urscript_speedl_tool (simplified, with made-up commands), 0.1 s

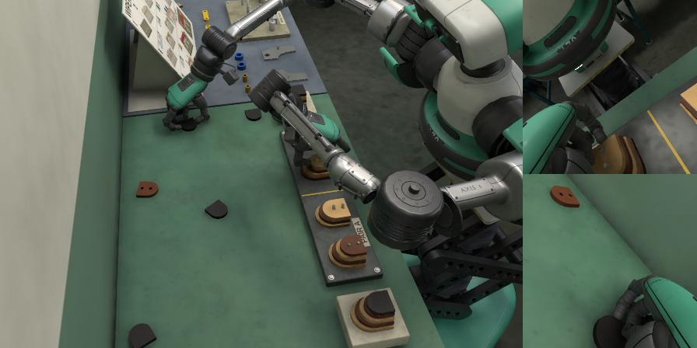R -190 768 924, 0 100 0, -89 0 -46, 21, tips 16 21 106, 17 71 107, 6 44 72, -10 40 64, -21 39 58. L 113 727 748, 0 100 0, -98 0 -20, 24, tips 17 -20 106, 17 -73 107, 6 -44 64, -10 -42 57, -22 -41 52. Camera 1624, -1 71 70, 100 1 0

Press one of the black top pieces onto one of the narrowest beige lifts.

right: speedl(in_tool([0.000, 0.000, 0.000, 0.00, 0.00, 0.00]), a=5)
right: rq_move(240)
right: set_thumb([0.000, 0.000, 0.000])
right: set_index([0.000, 0.000, 0.000])
right: set_middle([0.000, 0.000, -0.012])
right: set_ring([0.000, 0.000, -0.013])
right: set_little([0.000, 0.000, 0.000])
left: speedl(in_tool([0.000, 0.000, 0.000, 0.00, 0.00, 0.00]), a=5)
left: rq_move(232)
left: set_thumb([0.000, 0.000, 0.000])
left: set_index([0.000, 0.000, 0.000])
left: set_middle([0.000, 0.000, 0.000])
left: set_ring([0.000, 0.000, 0.000])
left: set_little([0.000, 0.000, 0.000])
